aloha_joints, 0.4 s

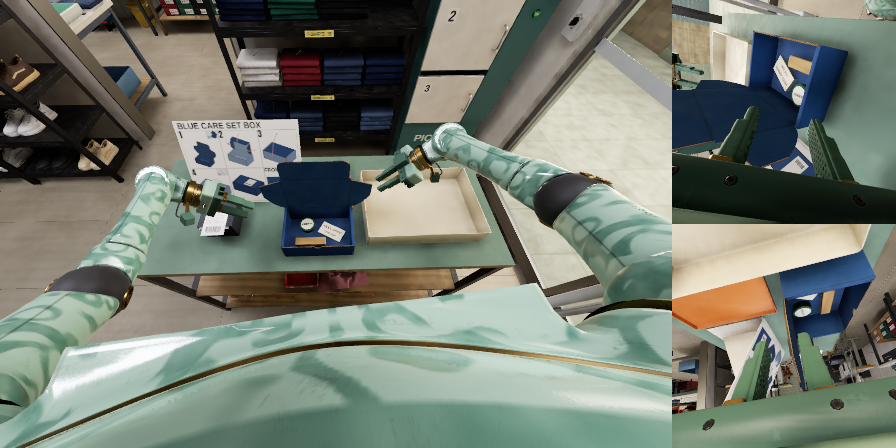R joints 53 37 -68 58 131 -71 -66, 523 -207 1000, 7 68 -73, -100 9 -1, 30. L joints 36 25 -22 52 121 -107 22, 480 206 993, -7 -81 -59, 9 58 -81, 50. Torso joints 525. Base. Camera 87 -8 1545, 49 -6 -87, -13 -99 0
[0.620, 0.433, -0.389, 0.912, 2.106, -1.862, 0.385, 0.46, 0.927, 0.649, -1.184, 1.009, 2.286, -1.244, -1.145, 0.27, 0.525, 0.000, 0.000, 0.000]

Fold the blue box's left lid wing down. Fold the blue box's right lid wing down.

[0.731, 0.392, -0.406, 0.921, 1.961, -1.914, -0.008, 0.30, 0.927, 0.649, -1.183, 1.009, 2.286, -1.244, -1.146, 0.27, 0.525, 0.000, 0.000, -0.001]
